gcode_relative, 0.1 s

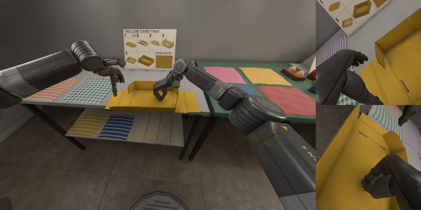R 615 52 857, 0 0 -100, 13 99 0, 0, tips 13 41 123, 21 47 124, 4 49 125, -12 51 122, -28 90 109. L 594 267 945, 0 0 -100, -100 -5 0, 96, tips 16 13 123, 21 -106 124, 4 -106 125, -13 -106 122, -28 -104 102. Base. Head 6 36. Camera 159 10 1268, 70 9 -71, 10 -99 -2

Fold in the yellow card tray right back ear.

T2 G91 G1 X-16.1 Y1.1 Z1.2
